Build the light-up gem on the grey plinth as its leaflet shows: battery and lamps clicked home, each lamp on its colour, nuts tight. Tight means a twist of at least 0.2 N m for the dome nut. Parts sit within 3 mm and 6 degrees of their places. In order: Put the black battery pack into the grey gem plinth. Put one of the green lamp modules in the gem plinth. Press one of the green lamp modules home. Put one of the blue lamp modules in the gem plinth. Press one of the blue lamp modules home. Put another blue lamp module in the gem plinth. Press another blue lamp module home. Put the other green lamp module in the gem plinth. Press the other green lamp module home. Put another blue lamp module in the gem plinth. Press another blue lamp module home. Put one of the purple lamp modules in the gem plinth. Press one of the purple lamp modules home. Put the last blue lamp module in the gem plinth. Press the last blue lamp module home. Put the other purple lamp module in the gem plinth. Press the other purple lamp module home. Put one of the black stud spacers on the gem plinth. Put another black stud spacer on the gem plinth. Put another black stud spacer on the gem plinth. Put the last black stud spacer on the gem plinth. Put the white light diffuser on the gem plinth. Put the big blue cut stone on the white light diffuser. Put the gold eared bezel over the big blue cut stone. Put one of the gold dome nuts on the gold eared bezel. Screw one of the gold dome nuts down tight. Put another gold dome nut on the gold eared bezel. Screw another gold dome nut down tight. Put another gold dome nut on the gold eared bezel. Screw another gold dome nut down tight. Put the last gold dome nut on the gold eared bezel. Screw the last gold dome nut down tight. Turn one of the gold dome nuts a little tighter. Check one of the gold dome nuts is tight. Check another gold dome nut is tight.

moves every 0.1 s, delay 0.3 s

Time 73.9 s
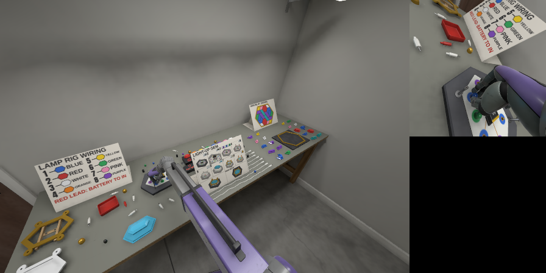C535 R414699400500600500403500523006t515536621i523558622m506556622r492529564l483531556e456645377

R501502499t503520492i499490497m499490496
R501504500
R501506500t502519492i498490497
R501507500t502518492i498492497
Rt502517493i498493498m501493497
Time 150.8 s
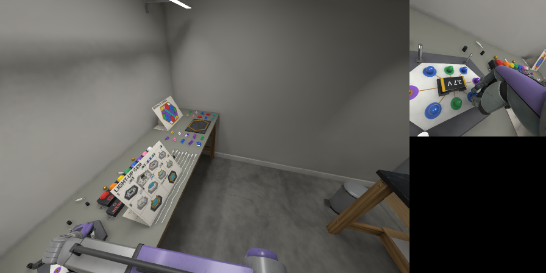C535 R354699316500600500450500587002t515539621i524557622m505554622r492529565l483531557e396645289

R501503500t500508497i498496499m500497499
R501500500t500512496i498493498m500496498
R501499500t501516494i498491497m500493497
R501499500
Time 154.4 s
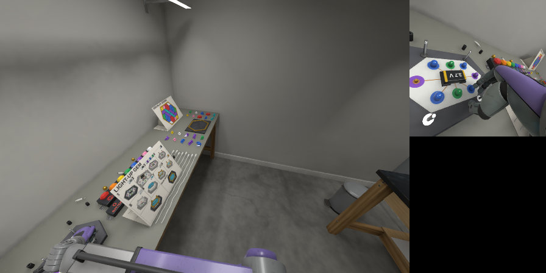C535 R359698312498600502450497587029t515527622i524572623m506568623r491531578l481532570e401645285

R500498500i499490498
R500493500
R500488500
R501487500i499499500
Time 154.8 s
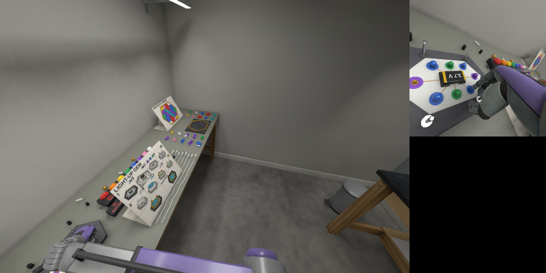C535 R359697312499600501451498587027t515527622i524569623m506568623r491531578l481532570e401644285

R501491500i500506501
R501496500i500507501
hold
hold
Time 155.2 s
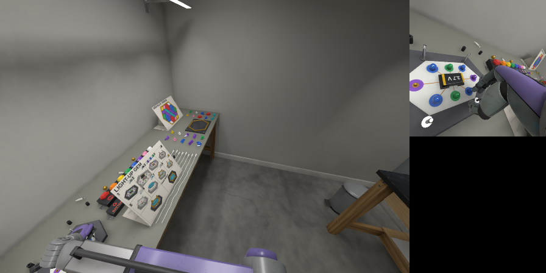C535 R359694312500600500450500587023t515527622i523561622m506568623r491531578l481532570e401641286

Ri500501500
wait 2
R500492503500498500500
R498483507500495500500
R494473514500489500500
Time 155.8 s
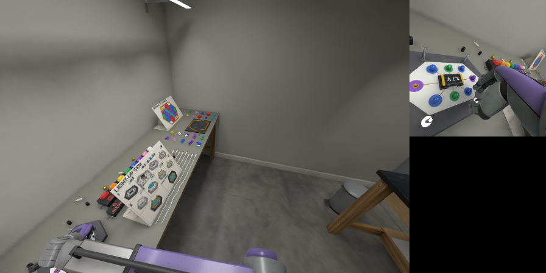C535 R359693312500600500450500587026t515527622i523568623m506568623r491531578l481532570e401640286

R491468520500484500500
R489465525500480501500
R488464527500479501500
R487464527500479501500
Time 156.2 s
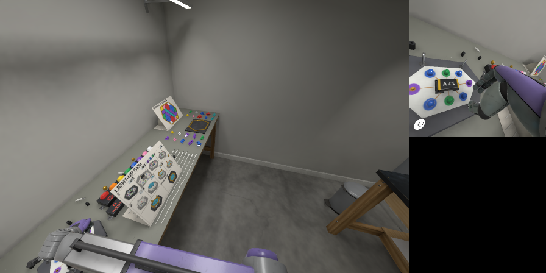C535 R357686316500600500442500582026t515527622i523568623m506568623r491531578l481532570e401635289

R487464527500479500500
R488465527500479500500
R489466525500480501500
R492474519500484501500
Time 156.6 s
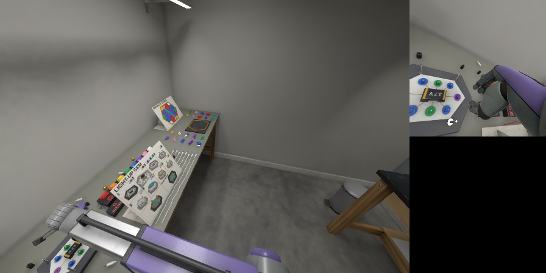C535 R352673326500600500422500563026t515527622i523568623m506568623r491531578l481532570e401624302

R495482513500489501500
R498491507500494500500
hold
hold
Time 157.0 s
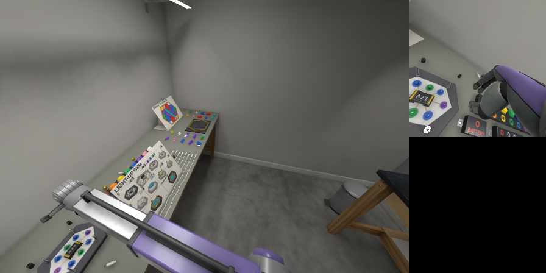C535 R348662334500600500409500542026t515527622i523568623m506568623r491531578l481532570e398614316

hold
R501499500
B501499499
B506497498
B517493495
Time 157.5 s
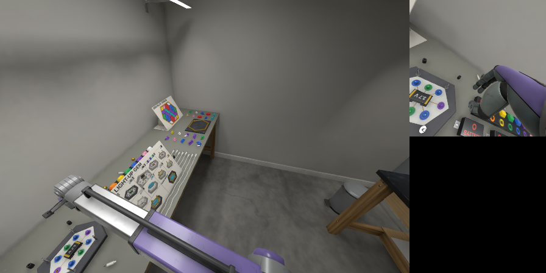C535 R347660335500600500408500539026t515527622i523568623m506568623r491531578l481532570e398612319

B529488491
B540482488
B549478486
B555475484
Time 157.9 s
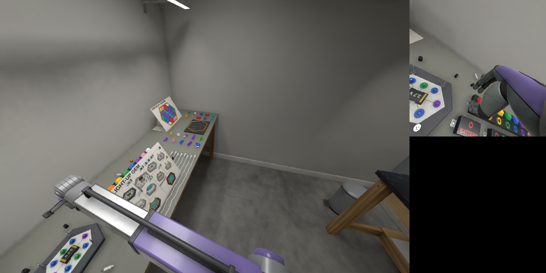C535 R347660336500600501408500539026t515527622i523568623m506568623r491531578l481532570e398612318

B559474482
B560473482
B559474483
B554476484
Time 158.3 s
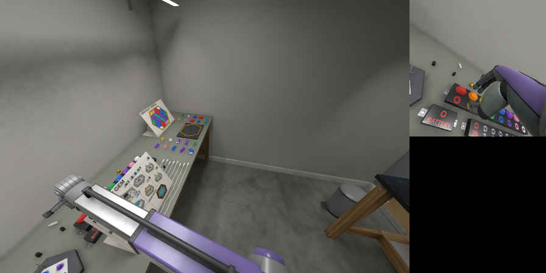C535 R347660336500600500408500539026t515527622i523568623m506568623r491531578l481532570e398612319

B546480486
B536484489
B526489492
B513494496
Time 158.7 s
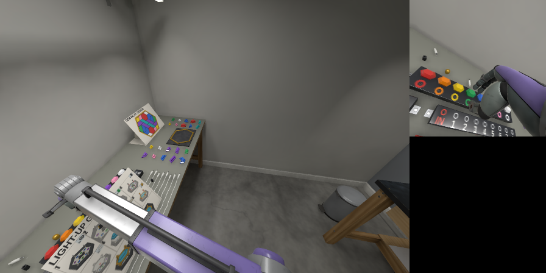C535 R347660335500600500408500539026t515527622i523568623m506568623r491531578l481532570e398612318

hold
hold
hold
hold
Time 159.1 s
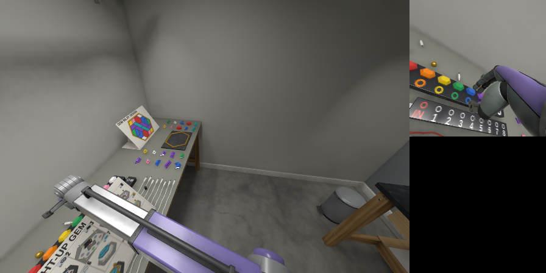C535 R347660335500600500408500539026t515527622i523568623m506568623r491531578l481532570e398612317

R504498508500498500500
R508497517500495500500
R514497534500491500500
R520497547500488500500
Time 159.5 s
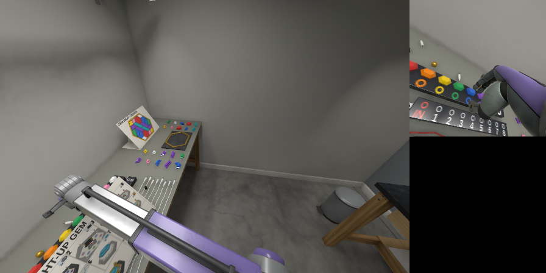C535 R347660335500600500408500539026t515527622i523568623m506568623r491531578l481532570e398612319

R523497555500486500500
R525497558500486500500
R527499558500486501500
R529503555500485500500
